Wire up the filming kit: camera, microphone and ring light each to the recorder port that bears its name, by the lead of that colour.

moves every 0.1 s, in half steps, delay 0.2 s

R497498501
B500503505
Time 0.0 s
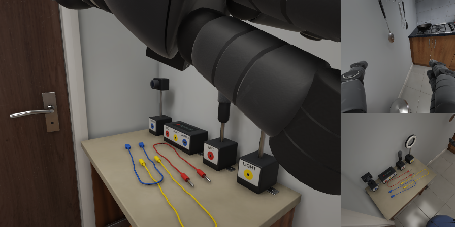C513 R530501268587534464454529416152t500408677i515590678m485590678e462370266

B499511519
B497522537
B495531552
B494536561
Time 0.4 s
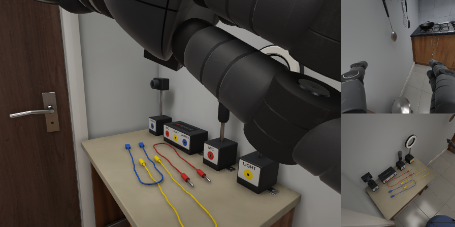C513 R529501276588534468457529414152t500408677i515590678m485590678e461370270

B494538564
R497496495 B495535559
B496529549
B497520534
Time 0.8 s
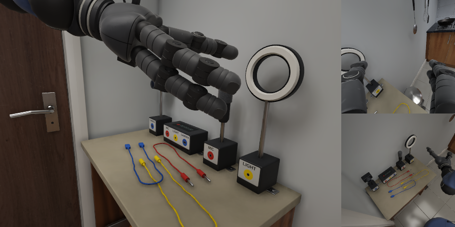C513 R513501323593534483473528408152t500408677i515590678m485590678e449370302

B499509516
hold
hold
hold
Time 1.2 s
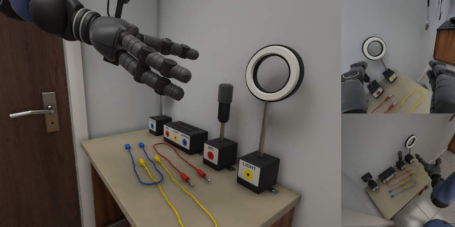C513 R504501343594534490480528406152t500408677i515590678m485590678e440370320

hold
hold
hold
hold
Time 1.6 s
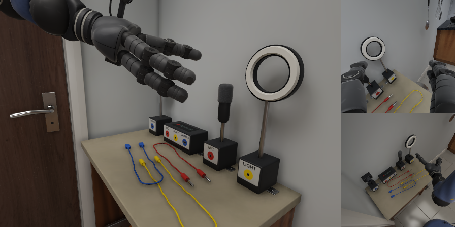C513 R505501342594534491480529406152t500408677i515590678m485590678e441370320

hold
hold
hold
hold
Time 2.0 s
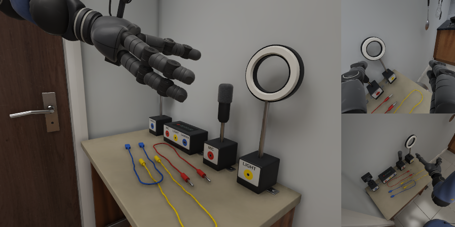C513 R505501341594534491480529406152t500408677i515590678m485590678e441370319

hold
hold
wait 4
R493498508503500503500t500508500i500492500m500492500e497496497
R491500516504502508500t500512500i500488500m500488500e487488494
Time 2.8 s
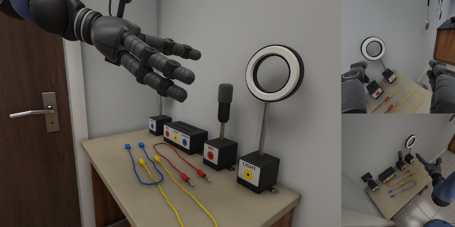C513 R505501341594534491480529406152t500408677i515590678m485590678e441370319

R488504519505502510500t500511500i500489500m500489500e486484491
R487506521507502511500t500509499i500490499m500490499e492486487
R486508525508502513500t500507500i500489500m500489500e506488481
R487510527510502516500t500506500i500489500m500489500
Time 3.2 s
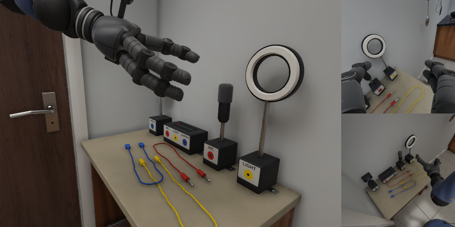C513 R504502344592539491478530407136t500420677i515578679m485578679e438368319

R487512529510504516500t500506500i500488500m500488500
R485516529510504516500t500507500i500489500m500489500
R482520532511504518500t500507500i500489500m500489500
R483520533511504518500t500508500i500489500m500489500
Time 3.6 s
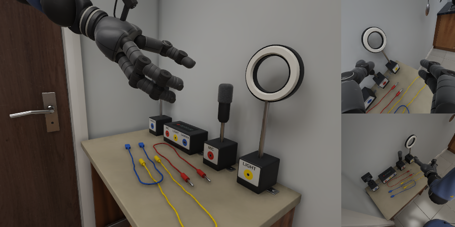C513 R501505350587549491472534410114t500428677i515565678m485565678e440366315

R484522531509504518500t500508500i500488500m500488500
R483524533509504518500t500509500i500488498m500488498
R483526533511504518500t500509499i500488492m500488492e553522479
R484526531511506518500t500509499i500488486m500488486e557526478
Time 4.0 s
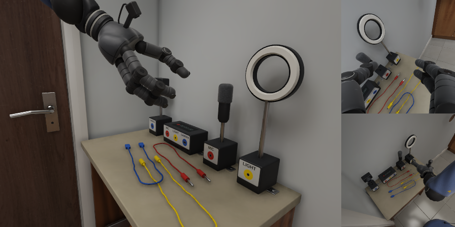C513 R498511357579560493464536414092t500437677i515551678m485551678e447367310

R487528529511506518500t500509500i500488484m500488484
R487528529509506518500t500511496i500489489m500489489
R484530531509506518500t500512491i500489495m500489495
R484530531509506518500t500512486i500490498m500490498
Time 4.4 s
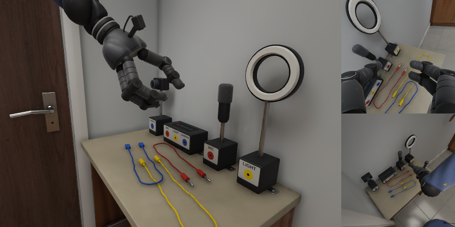C513 R496517363571571494456537419064t500448676i515535663m485535663e456371306

R487532529509506518500t500512486i500494500m500494500
R487532527509506518500t500510491i500496500m500496500
R490532526509506518500t500508495
R488532525509506519500t500506499
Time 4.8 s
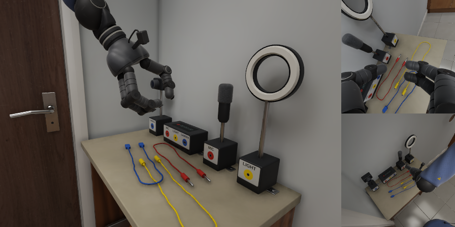C513 R493525370561579495447536423038t500464661i515525660m485525660e464376305

R488532525509508519500t500506500e539532489
R490532526509508518500t500505500
R490530524507508517500
R492532525507506517500
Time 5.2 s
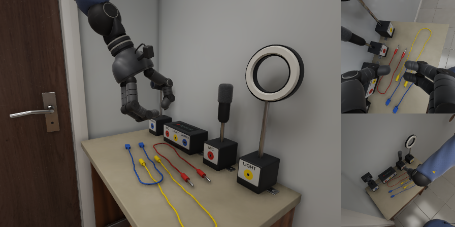C513 R491533375549587497438533429029t500472659i515524660m485524660e472382303

R495530523509508519500t500501500
R493532521509508519500
R495528522507508517500
R495528522507508517500
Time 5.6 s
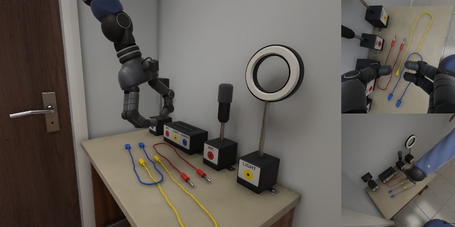C513 R489540380537593499430528434027t500475659i515524660m485524660e479389301

R496528520507508519500
R498528518507508519500e536540484
R499526516507508519500e534542486
R501524517505508518500e543554478
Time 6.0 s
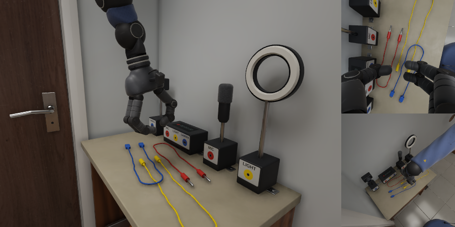C513 R489547384525597502423521440026t500475659i515524660m485524660e487397298

R502522513505508516500e545558477
R503518511506508514500
R503514511504508514500
R501512511502506513500
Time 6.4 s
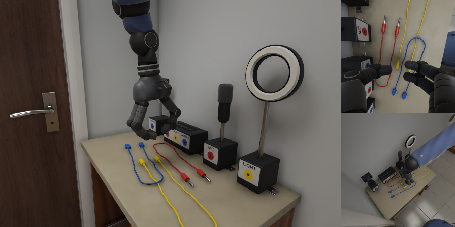C513 R489552388513599504417513445026t500475659i515524660m485524660e495407294

R501512509503506511500
R504508508503506511500
R503508505503504509500
R503506505503504509500
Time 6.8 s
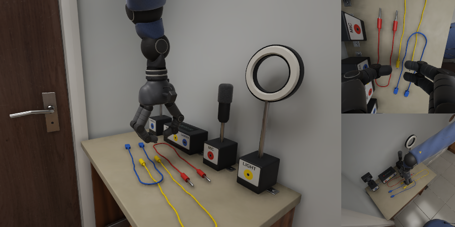C513 R490556390503600506414506450026t500475659i515524660m485524660e499413291

R503504503502504507500
R503502503502504507500
hold
hold
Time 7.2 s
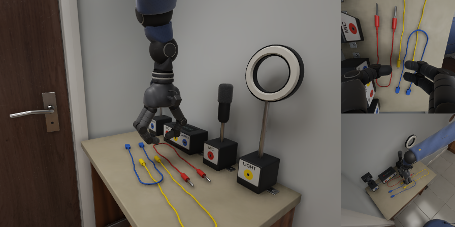C513 R491557391497600507412501453026t500475659i515524660m485524660e502417289

hold
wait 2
R495496503
R493496502
hold
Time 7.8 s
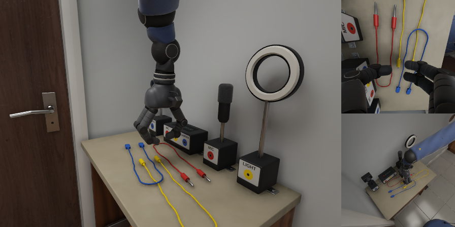C513 R491557391496600508412500453026t500475659i515524660m485524660e503418288

hold
R495516503t500502500i500498500m500498500
R494536506500498500500t500501499i500499499m500499499
R493554508498496499500t500504498i500496498m500496498
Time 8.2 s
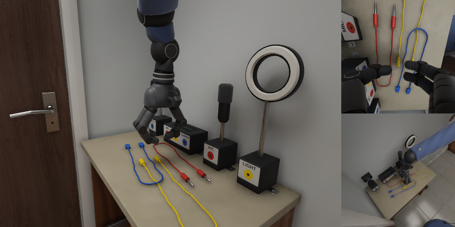C513 R491557391496600508412500453026t500475659i515524660m485524660e503418288

R494558506t500500499i500499500m500499500e502538528
R492558504500498500500t500503499i500497499m500497499e504540522
R495548503t500501501i500499501m500499501e507538513
R496534501t500502500i500498500m500498500e505530510
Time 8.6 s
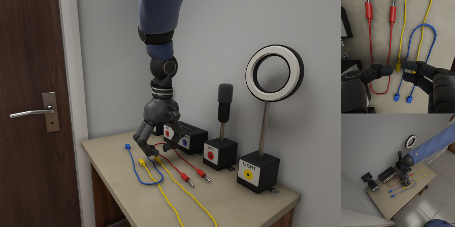C513 R490569392496600507413500451021t500477657i515521659m485521659e503424293

R498520499t500500501i500500501m500500501
R498508499
hold
hold
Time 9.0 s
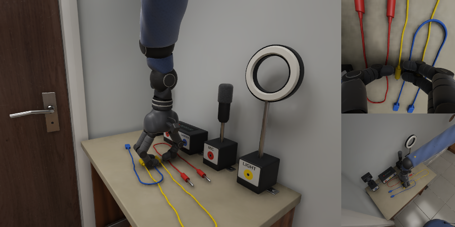C513 R490576393495600507413499451018t500478658i515520660m485519660e504429295

Rt500505500i500495500m500496500
hold
Rm500496500
Rt500504500i500495500m500496500
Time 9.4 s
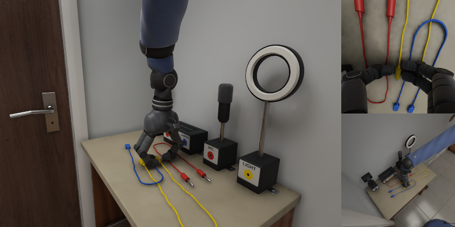C513 R490576393495600507413499451015t500480658i515518660m485518660e504430295

Rm500496500
Rt500503500i500496500m500496500
Rt500498500i500495500m500501500
Rt500498500m500501500
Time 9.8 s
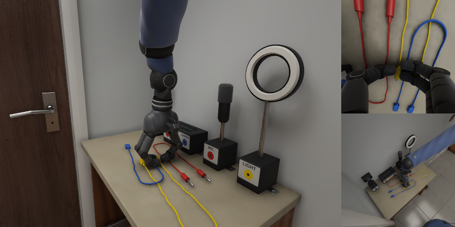C513 R490576393495600507413499451007t500485659i515514660m485514660e504430295

Ri500495500
Ri500495500
hold
Ri500495500
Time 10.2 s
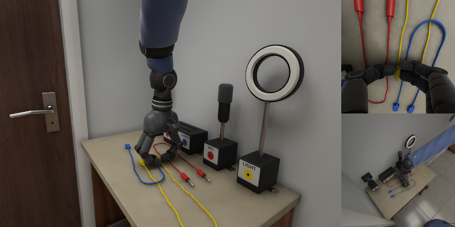C513 R490576393495600507413500451007t500483659i515510660m485514660e504430295

Ri500495500
Rt500503499i500499499m500498499
Rt500505498i500499499m500497499
hold
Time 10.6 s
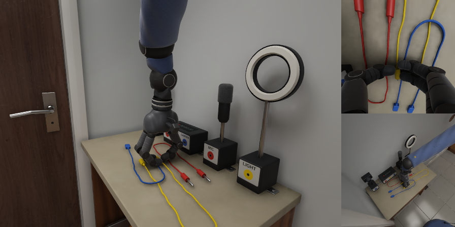C513 R490576393496600507413500451006t500482659i515507660m485514660e504430295

Ri500498499
Ri500497499m500497499
Ri500498499
hold
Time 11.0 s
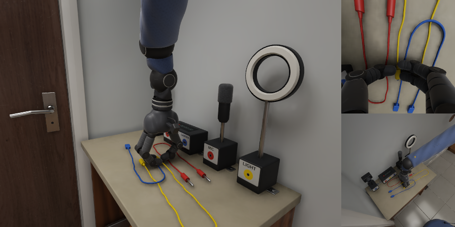C513 R490576393496600507413500451004t500484658i515508660m485514660e504430295

hold
R498498499
R498496499
hold
R496492499
R499480497
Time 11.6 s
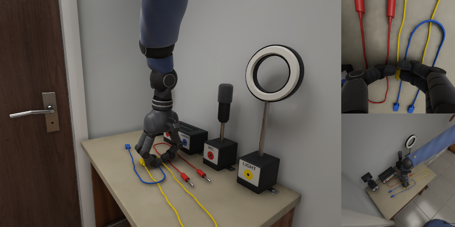C513 R490576393496600507413500451004t500484658i515508660m485514660e504430295

R500464494t500504498i500496498m500496498
R502450492t500505498
R502448492
R499466496t500506497i500495498m500495498
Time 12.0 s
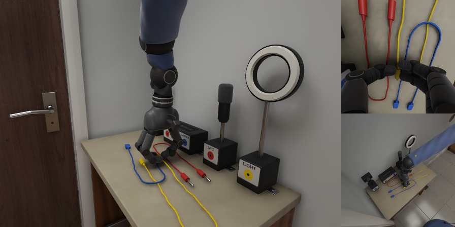C513 R490573392496600507413500451004t500484658i515508660m485514660e504427293

hold
Rt500507496i500494497m500494497
R497498501
Rt500508496i500493497m500493497
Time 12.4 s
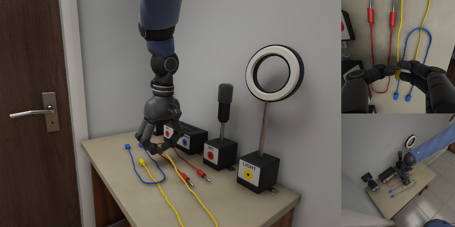C513 R491566391496600507413500451004t500485659i515508660m485514660e504423290

R499494496501502498500i500493496
R501488490503508499500t500509495m500492496
R504484480504516499500t500510495i500492496e513498466
R510486468509524499500e518498449
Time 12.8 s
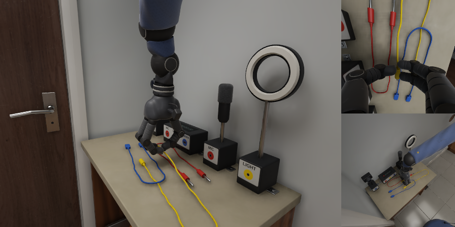C513 R491565390496600507413500451004t500485659i515508660m485514660e504423290

R515490459511530497500t500511494i500491495m500491495e525504434
R518490455512532495500
R519490454512534495500
R519490454511536493500
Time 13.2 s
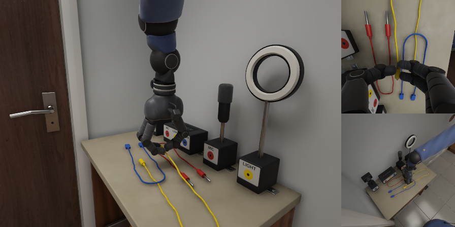C513 R493563384499599513406504466003t500485659i515508661m485514661e507422279

R519490454509536492500
R520492456508536494500
R522494457506536495500e509504459
R526496458504538495500e505500470
